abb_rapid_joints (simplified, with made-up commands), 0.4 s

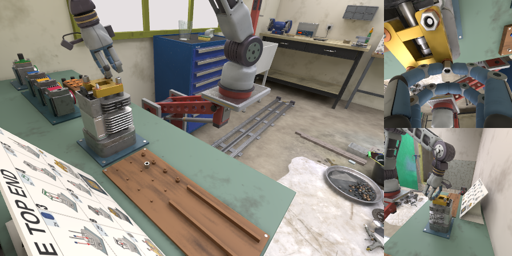R joints 108 35 84 -2 79 86, 115 -523 237, 6 29 -96, -98 22 0, 11, tips 19 -14 132, 18 13 131, -18 5 129, -18 -5 129. Torso joints 395. Camera 717 -840 445, -53 66 -53, 75 66 7
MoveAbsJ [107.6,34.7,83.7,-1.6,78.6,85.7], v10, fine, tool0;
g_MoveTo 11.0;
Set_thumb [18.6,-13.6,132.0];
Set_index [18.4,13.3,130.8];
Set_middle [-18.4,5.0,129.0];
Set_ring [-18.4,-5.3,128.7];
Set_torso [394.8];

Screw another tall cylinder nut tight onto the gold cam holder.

MoveAbsJ [109.2,34.6,84.1,4.1,78.1,101.4], v60, fine, tool0;
g_MoveTo 0.0;
Set_thumb [18.7,6.7,114.7];
Set_index [18.4,-16.5,108.3];
Set_middle [-18.4,-20.0,107.2];
Set_ring [-18.4,20.1,107.6];
